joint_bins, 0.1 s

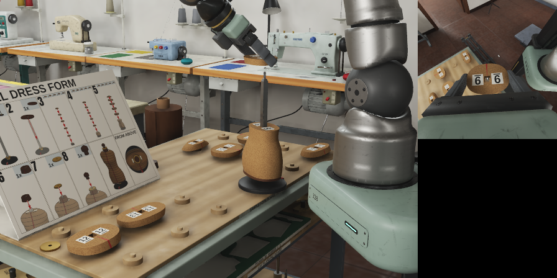R joints 73 10 27 120 -38 87 -37, 152 -314 321, -71 -8 -70, -12 99 0, 90. Torso joints 570. Base. Camera 580 881 492, -24 -93 -27, -97 25 -1

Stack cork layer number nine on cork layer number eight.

129 127 127 131 126 125 127 190 128 128 128 128
